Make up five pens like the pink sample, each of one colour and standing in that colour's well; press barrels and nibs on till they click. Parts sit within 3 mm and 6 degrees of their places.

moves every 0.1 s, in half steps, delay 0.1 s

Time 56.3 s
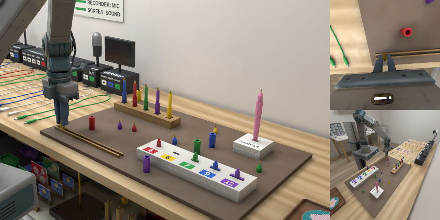C521 R428613515500600500577500437010e447497450

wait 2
R501474498
R506450496
R532440482
R561446467
R583464454
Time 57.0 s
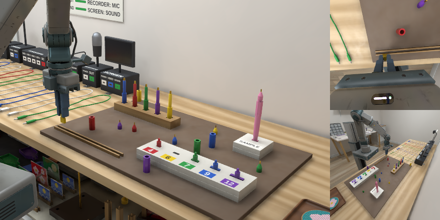C521 R433603512500600500577500437010e444493439

R592482449
R596494449
R597496447
R599496447
R599496447
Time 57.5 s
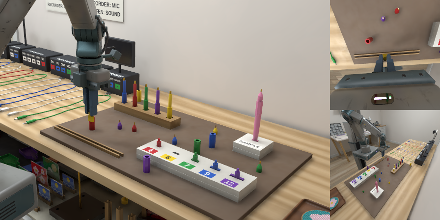C521 R458599499500600500577500437010e448495422

R599496447
R597496447
R596496449
R596496449500500500500
R597496447
